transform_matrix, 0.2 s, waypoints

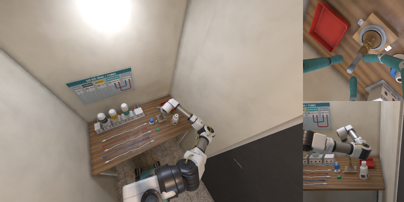R 629 -312 208, 46 -8 -88, -28 93 -23, 47, tips 0 -30 199, 26 15 200, -26 15 200. Base. Camera 48 -30 1212, 59 -15 -79, -26 -97 0
matrix: -0.842 -0.280 0.461 0.629 -0.355 0.931 -0.083 -0.312 -0.406 -0.233 -0.884 0.208; gripper: 0.047; thumb: 0.000 -0.030 0.199; index: 0.026 0.015 0.200; middle: -0.026 0.015 0.200
base: 0.000 0.000 0.000

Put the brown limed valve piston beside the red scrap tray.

matrix: -0.840 -0.289 0.460 0.629 -0.364 0.928 -0.081 -0.313 -0.403 -0.235 -0.884 0.161; gripper: 0.048; index: 0.027 0.015 0.200; middle: -0.027 0.015 0.200
